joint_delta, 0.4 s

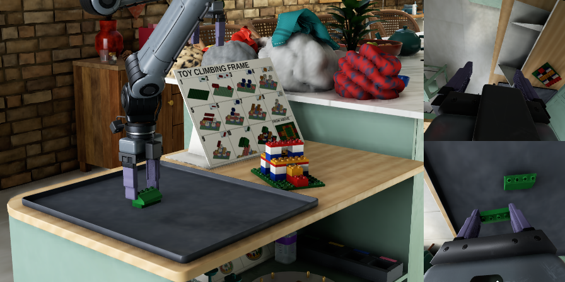R joints -31 49 -70 98 21 -42 145, -71 -254 64, 0 0 -100, 99 13 0, 63. L joints 23 -6 -13 82 1 -106 13, 546 118 326, 0 0 -100, 0 -100 0, 94. Torso joints 682. Base. Camera -1076 -1389 540, 72 66 -24, 68 -74 0

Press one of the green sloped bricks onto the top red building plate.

R558555494578428446395490 L500500500499500501500500 B500500500
